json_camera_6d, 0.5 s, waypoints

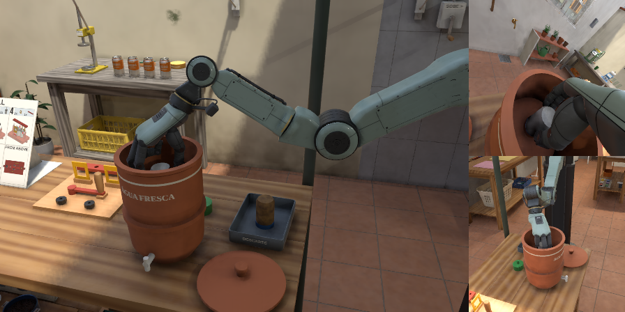R -179 39 941, 1 89 46, -93 18 -32, 55, tips 19 19 149, 31 93 150, 9 93 150, -13 48 80. Camera 681, -1 -89 -45
{"arm": {"position": [-0.179, 0.039, 0.941], "rotation": [0.367, 0.428, -0.826, -0.930, 0.175, -0.322], "gripper": 0.055, "thumb": [0.019, 0.019, 0.149], "index": [0.031, 0.093, 0.150], "middle": [0.009, 0.093, 0.150], "ring": [-0.013, 0.048, 0.080]}}

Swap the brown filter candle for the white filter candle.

{"arm": {"position": [-0.179, 0.039, 0.941], "rotation": [0.819, 0.247, -0.518, -0.574, 0.375, -0.728], "gripper": 0.044, "thumb": [0.019, 0.026, 0.149], "index": [0.031, 0.086, 0.150], "middle": [0.009, 0.086, 0.150], "ring": [-0.013, 0.048, 0.080]}}
